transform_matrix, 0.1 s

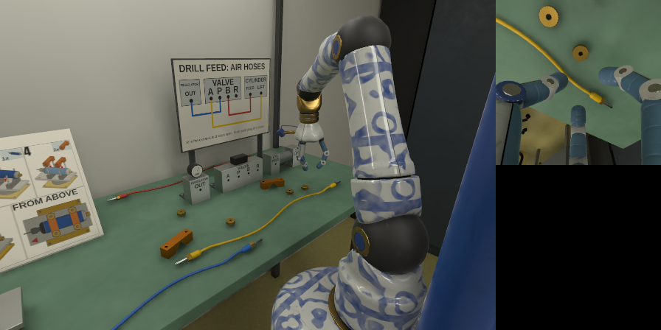R 440 -282 950, -2 -7 -100, 16 -98 7, 41, tips 0 -21 147, 28 16 147, -28 16 147. Base. Camera -73 411 1277, 72 -59 -36, -64 -77 -1
matrix: 0.986 0.163 -0.024 0.440 0.161 -0.984 -0.072 -0.282 -0.035 0.067 -0.997 0.950; gripper: 0.041; thumb: 0.000 -0.021 0.147; index: 0.028 0.016 0.147; middle: -0.028 0.016 0.147
base: 0.000 0.000 0.000

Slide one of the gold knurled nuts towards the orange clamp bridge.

matrix: 0.998 -0.058 -0.004 0.443 -0.058 -0.998 -0.024 -0.286 -0.003 0.024 -1.000 0.921
